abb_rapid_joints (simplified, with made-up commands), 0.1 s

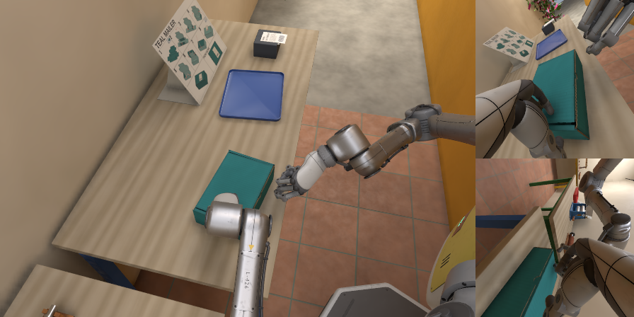R joints 34 40 -57 132 25 -52 -33, 546 -1 136, 75 18 -64, -23 97 0, 29, tips 15 19 122, 16 82 123, 7 47 80, -11 43 71. L joints 33 45 -37 119 52 -73 14, 592 162 89, -3 1 -100, -69 72 3, 27, tips 15 -20 122, 17 -79 123, 7 -47 80, -11 -43 71. Torso joints 713. Base. Camera 272 492 957, 41 -47 -78, -78 -63 -3
T_ROB_R: MoveAbsJ [34.2,39.9,-57.0,131.7,25.4,-51.9,-32.8], v10, fine, tool0;
T_ROB_R: g_MoveTo 28.7;
T_ROB_R: Set_thumb [14.6,19.4,122.2];
T_ROB_R: Set_index [16.4,81.6,123.5];
T_ROB_R: Set_middle [6.8,47.0,80.0];
T_ROB_R: Set_ring [-10.7,43.4,71.0];
T_ROB_L: MoveAbsJ [32.7,44.7,-37.1,119.2,51.7,-73.3,13.6], v10, fine, tool0;
T_ROB_L: g_MoveTo 26.8;
T_ROB_L: Set_thumb [14.7,-19.9,121.9];
T_ROB_L: Set_index [16.8,-78.9,123.1];
T_ROB_L: Set_middle [6.9,-47.0,80.0];
T_ROB_L: Set_ring [-10.7,-43.2,71.3];
Set_torso [712.8];
Set_base [0.0,0.0,0.0];

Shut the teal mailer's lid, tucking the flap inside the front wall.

T_ROB_R: MoveAbsJ [34.1,46.7,-54.4,136.6,29.7,-51.0,-32.4], v300, fine, tool0;
T_ROB_R: g_MoveTo 29.0;
T_ROB_R: Set_thumb [14.7,19.1,122.4];
T_ROB_R: Set_index [16.3,81.4,123.4];
T_ROB_R: Set_middle [6.8,47.0,80.1];
T_ROB_R: Set_ring [-10.7,43.3,70.8];
T_ROB_L: MoveAbsJ [33.7,44.4,-38.6,118.2,51.5,-74.7,13.3], v60, fine, tool0;
T_ROB_L: g_MoveTo 27.2;
T_ROB_L: Set_thumb [14.0,-20.1,121.8];
T_ROB_L: Set_index [16.9,-79.9,123.7];
T_ROB_L: Set_middle [6.9,-47.0,79.2];
T_ROB_L: Set_ring [-10.7,-43.2,70.9];
Set_base [-0.1,0.0,0.0];
